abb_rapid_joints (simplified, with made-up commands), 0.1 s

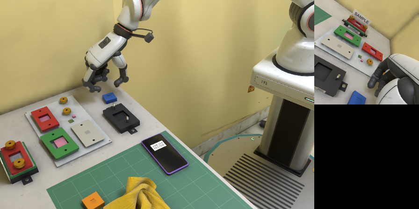R joints 52 34 101 50 25 -87, 533 -458 843, 0 0 -100, 94 -35 0, 28, tips 23 32 155, 23 100 156, 9 62 106, -14 57 94, -30 55 85. Torso joints 503. Camera 1086 258 1449, -60 -53 -60, -66 75 0
MoveAbsJ [51.6,33.8,100.8,49.7,25.3,-86.7], v10, fine, tool0;
g_MoveTo 27.6;
Set_thumb [23.3,32.1,154.8];
Set_index [23.5,100.4,156.1];
Set_middle [8.6,61.7,105.8];
Set_ring [-13.7,57.0,93.7];
Set_little [-30.4,55.4,85.1];
Set_torso [503.3];

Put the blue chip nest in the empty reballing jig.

MoveAbsJ [51.6,34.1,100.9,50.7,25.0,-87.5], v40, fine, tool0;
g_MoveTo 28.3;
Set_thumb [23.4,32.0,154.7];
Set_index [23.5,100.4,156.0];
Set_middle [8.6,61.7,106.2];
Set_little [-30.2,55.4,85.2];
